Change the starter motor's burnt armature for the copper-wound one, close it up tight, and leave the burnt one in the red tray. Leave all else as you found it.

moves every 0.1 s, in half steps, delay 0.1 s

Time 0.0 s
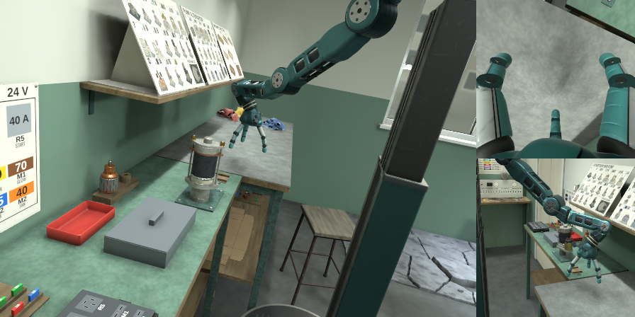C517 R521586585500600500406500535148t500416653i573542653m427542653e542511540

hold
B496500502
B485500507
B471500514
B458499520
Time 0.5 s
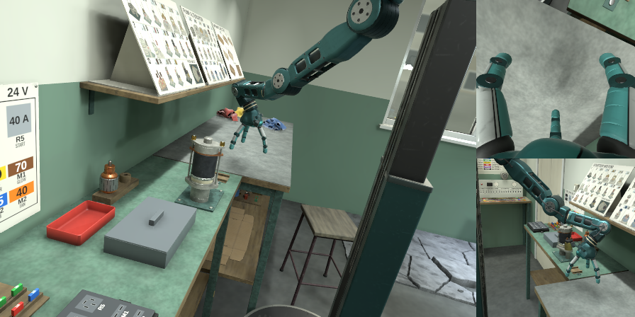C517 R523587583501600500406501534148t500416653i573542653m427542653e544511539

B448499525
B441499527
R503498499 B439498529
B441498529
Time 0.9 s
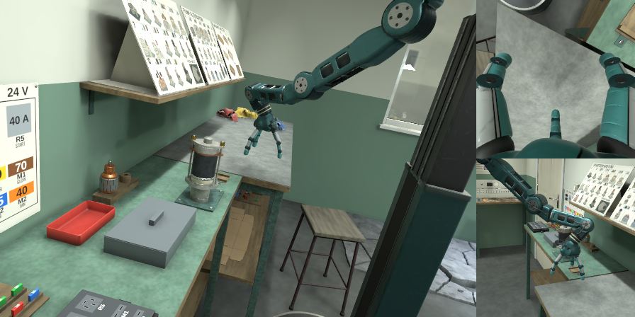C517 R538586570500600500404500527148t500416653i573542653m427542653e560511528

B446499525
B455499519
B467499516
R497502501 B481500509
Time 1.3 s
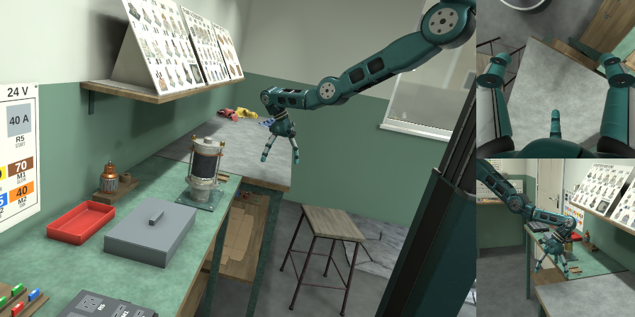C517 R554586557499600500402499519148t500416653i573542653m427542653e581511516

hold
hold
hold
hold
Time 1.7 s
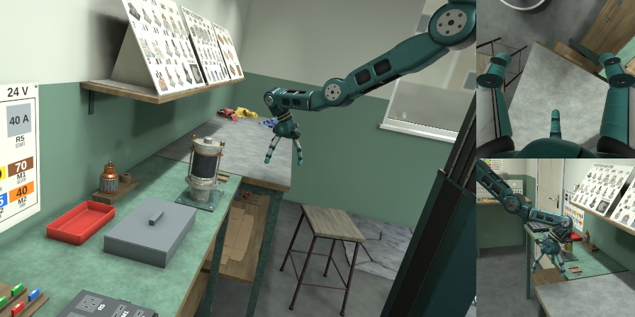C517 R554587557500600500402500519148t500416653i573542653m427542653e582511515

hold
hold
hold
hold
